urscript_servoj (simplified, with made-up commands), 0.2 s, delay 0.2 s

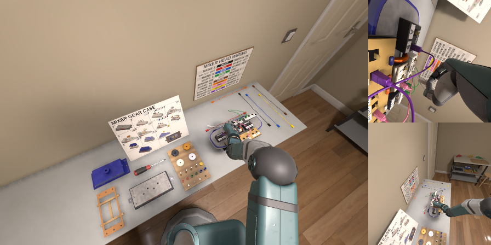R joints -70 67 92 -52 -77, 327 652 163, 80 48 -37, -52 85 -2, 0, tips 17 41 107, 19 51 108, 7 46 60. Torso joints 813. Base. Head 82 58. Camera -50 241 930, 7 52 -85, 99 -14 0
servoj([-1.2240, 1.1729, 1.6050, -0.9012, -1.3519])
rq_move(255)
set_thumb([0.017, 0.041, 0.107])
set_index([0.019, 0.051, 0.108])
set_middle([0.007, 0.046, 0.060])
set_torso([0.813])
set_base([0.000, 0.000, 0.0000])
set_head([1.4316, 1.0138])

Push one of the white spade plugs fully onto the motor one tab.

servoj([-1.2245, 1.1729, 1.6044, -0.9002, -1.3507])
set_thumb([0.020, 0.055, 0.097])
set_index([0.022, 0.037, 0.098])
set_middle([0.007, 0.045, 0.062])
set_base([0.000, 0.000, 0.0001])
